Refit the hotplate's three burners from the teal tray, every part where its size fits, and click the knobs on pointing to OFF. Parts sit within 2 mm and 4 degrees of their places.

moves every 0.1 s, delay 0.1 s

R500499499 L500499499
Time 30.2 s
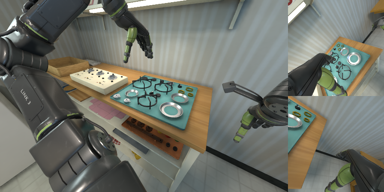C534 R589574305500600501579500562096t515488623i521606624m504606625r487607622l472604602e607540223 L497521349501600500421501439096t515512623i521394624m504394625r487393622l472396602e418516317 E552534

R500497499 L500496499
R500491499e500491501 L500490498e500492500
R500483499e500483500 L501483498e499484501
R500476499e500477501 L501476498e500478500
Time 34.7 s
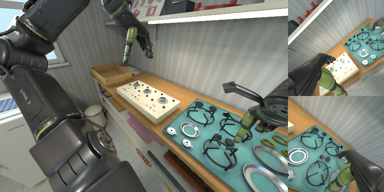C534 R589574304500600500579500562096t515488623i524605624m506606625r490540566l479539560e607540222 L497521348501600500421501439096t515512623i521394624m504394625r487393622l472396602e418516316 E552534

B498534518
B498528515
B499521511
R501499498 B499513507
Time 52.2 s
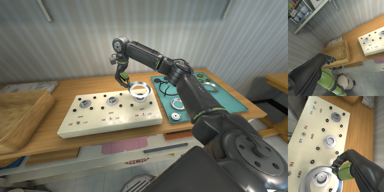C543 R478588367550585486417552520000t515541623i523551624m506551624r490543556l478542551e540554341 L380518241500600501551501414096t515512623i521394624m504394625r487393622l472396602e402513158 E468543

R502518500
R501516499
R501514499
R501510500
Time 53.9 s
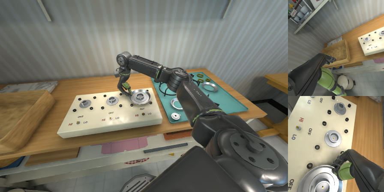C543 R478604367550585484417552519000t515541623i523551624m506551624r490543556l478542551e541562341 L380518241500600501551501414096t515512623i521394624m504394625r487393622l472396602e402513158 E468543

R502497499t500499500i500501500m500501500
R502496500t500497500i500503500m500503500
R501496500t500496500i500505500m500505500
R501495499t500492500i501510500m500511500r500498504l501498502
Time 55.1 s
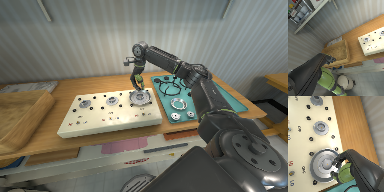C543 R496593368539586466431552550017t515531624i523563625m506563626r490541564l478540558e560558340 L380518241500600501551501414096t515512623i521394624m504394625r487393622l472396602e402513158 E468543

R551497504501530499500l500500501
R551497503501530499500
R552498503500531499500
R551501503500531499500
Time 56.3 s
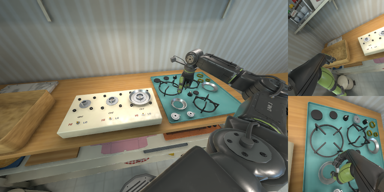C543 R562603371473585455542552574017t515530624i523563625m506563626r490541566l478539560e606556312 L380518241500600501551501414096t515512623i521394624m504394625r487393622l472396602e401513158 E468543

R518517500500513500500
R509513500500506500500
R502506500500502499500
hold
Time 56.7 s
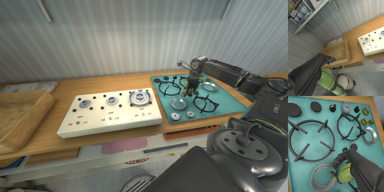C543 R569610372466585460554552566017t515530624i523563625m506563626r490541566l478539560e609554307 L380518241500600501551501414096t515512623i521394624m504394625r487393622l472396602e401513158 E468543

hold
R499499500
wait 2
R499500500
R497500500
hold
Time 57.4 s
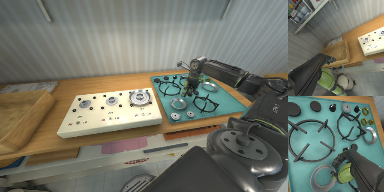C543 R568610372467585460555552566017t515530624i523563625m506563626r490541566l478539560e609555308 L380518241500600501551501414096t515512623i521394624m504394625r487393622l472396602e401513158 E468543

hold
hold
R500504500t500502500i500498500m500498499
R500510499501500501500t501512497i499493498m500493497r500500498l501500498
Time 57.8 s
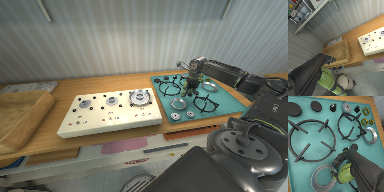C543 R568611372467585460554552566017t515531624i523563625m506563626r490541566l478539560e609555308 L380518241500600501551501414096t515512623i521394624m504394625r487393622l472396602e401513158 E468543

R499514499t500505499i500497499m500497499r500500499l501500500
R499515499t501514496i499493498m500493498r500500498l501500498
R499512500t499494502i501503501m500503502r500500501l500500501
R500508500
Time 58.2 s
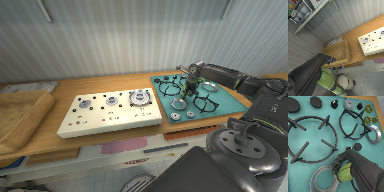C543 R568617372466585461554552566000t516541622i523556624m506556623r490541565l479539558e609555307 L380518241500600501551501414096t515512623i521394624m504394625r487393622l472396602e401513158 E468543

R500505500m500505502
R499503500
R499501500t500499500
Ri500501500
hold
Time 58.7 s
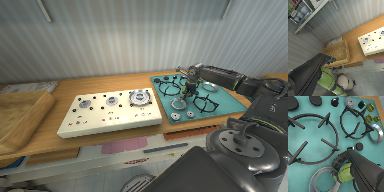C543 R568619372466586461554552566013t515532624i524560625m506560625r490541566l479539559e609555308 L380518241500600501551501414096t515512623i521394624m504394625r487393622l472396602e401513158 E468543

Ri500502501m501502500
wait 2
R499502500t500505500i500496500m500496500
R499503500
R499504499i500495500
Rt500504500i500496500m500496500
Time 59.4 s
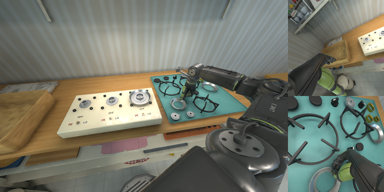C543 R568619372466586461554552566005t515536624i523556625m506557625r490541566l479539559e609555308 L380518241500600501551501414096t515512623i521394624m504394625r487393622l472396602e401513158 E468543

R499503498t500499500i500496500m500497501
Ri500496500m500497501
Rt500501500i500499501
R499501499t501515495i499496498m499496497r500500499l500500499
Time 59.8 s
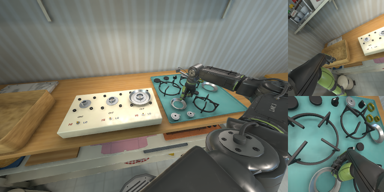C543 R568620372466586461554552566001t515536624i523551625m506552625r490541566l479539559e609555308 L380518241500600501551501414096t515512623i521394624m504394625r487393622l472396602e401513158 E468543

Rt504532486i497489494m499489493r500500497l500500497
Rt507544473i495481488m498482487
Ri495480488m498482488r500500497l501501497
Rt507541474i495479488m497481488r500500497l501501498
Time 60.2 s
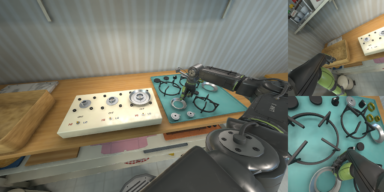C543 R568620372466586461554552566000t515541623i523550624m507551624r490541563l478539557e609555308 L380518241500600501551501414096t515512623i521394624m504394625r487393622l472396602e401513158 E468543

R500499500l501501498
R500491499r500500497l500500498
R498480499500501500500
R487464499500502500500r500500497l500500498
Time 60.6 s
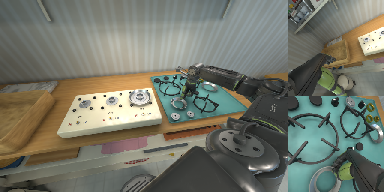C543 R568618371466585461554552566000t515541623i523551624m507551624r490541560l479540554e609555307 L380518241500600501551501414096t515512623i521394624m504394625r487393622l472396602e401513158 E468543

R475454498500503500500
R460453496500504499500
R449458494500505499500r499501498l500501498
R442465493499505500500e473501529 Le500501500
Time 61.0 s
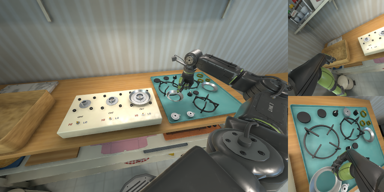C543 R555599370464586463558551563000t515541623i523551624m507551624r491541558l479540552e606556311 L380518241500600501551501414096t515512623i521394624m504394625r487393622l472396602e401513158 E468543

R439472493499505500500
R437477493500506500500
R435483492500506500500r500502499l500501500e458496532
R434488492499506501500e457486527 Le500500500
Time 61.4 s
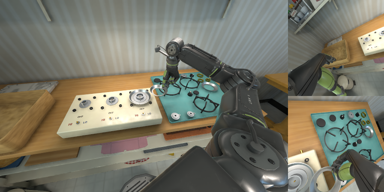C543 R528587367461586466563551558000t515541623i523551624m507551624r490541556l478541551e593556325 L380518241500600501551501414096t515512623i521394624m504394625r487393622l472396602e402513158 E468543

R433491491499506501500e455476523
R434494491500506500500e454475519
R435496492500506500500e448482517
R434498492500506501500e445483513
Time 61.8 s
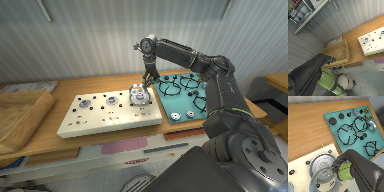C543 R499584364459586469568551552000t515541623i523551624m507551624r490543556l478542551e573547336 L380518241500600501551501414096t515512623i521394624m504394625r487393622l472396602e402513158 E468543

R434500492500506501500e441486509
R435499491500506500500e441492504
R435500491500506501500e438496500
R435501491500506501500
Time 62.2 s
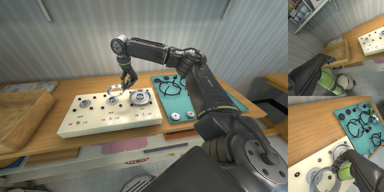C543 R469584361456586473573552545000t515541623i523551624m507551624r490543556l478542551e547542340 L380518241500600501551501414096t515512623i521394624m504394625r487393622l472396602e402513158 E468543

R435501491500506501500
R435501491501506501500
R437502491501506501500
R447505493501505501500
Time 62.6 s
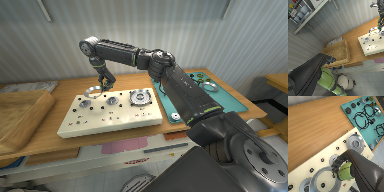C543 R440585357454585477577552538000t515541623i523551624m507551624r490543556l478542551e518541335 L380518241500600501551501414096t515512623i521394624m504394625r487393622l472396602e402513158 E468543

R458507495500504501500
R474508497
R489509498501501501500
R499507501
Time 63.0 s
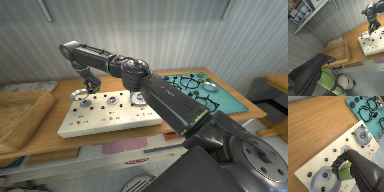C543 R424589356452585479578552534000t515541623i523551624m507551624r490543556l478542551e495543322 L380518241500600501551501414096t515512623i521394624m504394625r487393622l472396602e403513159 E468543

hold
hold
hold
hold
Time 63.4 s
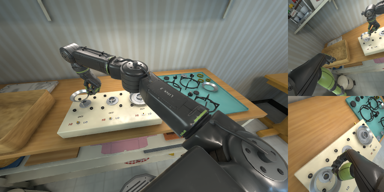C543 R423591356452585479578552534000t515541623i523551624m507551624r490543556l478542551e494544322 L380518241500600501551501414096t515512623i521394624m504394625r487393622l472396602e402513158 E468543

hold
R503498499
R504498499
hold
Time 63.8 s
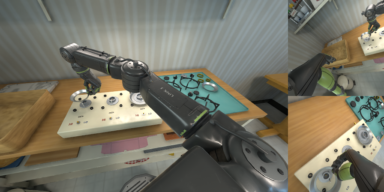C543 R423591356452585480578552534000t515541623i523551624m507551624r490543556l478542551e494544322 L380518241500600501551501414096t515512623i521394624m504394625r487393622l472396602e403513158 E468543

hold
R502499499
hold
R502499500
hold
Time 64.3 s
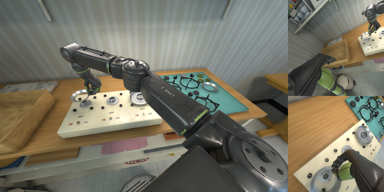C543 R424590355452585480578552534000t515541623i523551624m507551624r490543556l478542551e495544323 L380518241500600501551501414096t515512623i521394624m504394625r487393622l472396602e403513158 E468543

hold
hold
R502505498501500498500
R502512497502500497500
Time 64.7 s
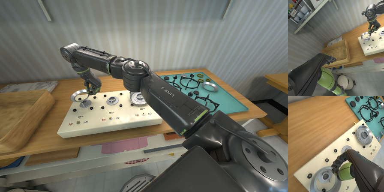C543 R424591356452585480578552534000t515541623i523551624m507551624r490543556l478542551e495544323 L380518241500600501551501414096t515512623i521394624m504394625r487393622l472396602e403513158 E468543

R502516497
R502517499
R502516500e500505501
R502513500
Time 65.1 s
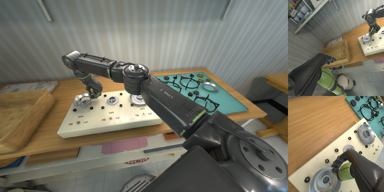C543 R424599355454587481580549535000t515541623i523551624m507551624r490543556l478542551e495548323 L380518241500600501551501414096t515512623i521394624m504394625r487393622l472396602e403513158 E468543

R502509499
R501507499
R501505500
R502503500
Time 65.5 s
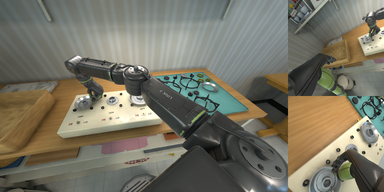C543 R424603355454587481580550535000t515541623i523551624m507551624r490543556l478542551e495549324 L380518241500600501551501414096t515512623i521394624m504394625r487393622l472396602e403513158 E468543

R502502500t506540475
hold
R502500499
R502500499
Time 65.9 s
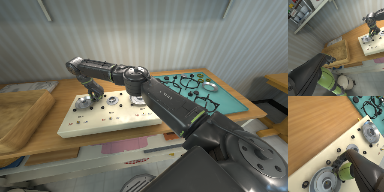C543 R424604355454587481580550535000t515541623i523551624m507551624r490543556l478542551e495550324 L380518241500600501551501414096t515512623i521394624m504394625r487393622l472396602e403513158 E468543

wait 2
Rt503522490i497489494m499490494
R501498499t500501500i500499500m500499500
R501496499t500498500i500502500m500502500
R501495500t500496500i501504500m500504500
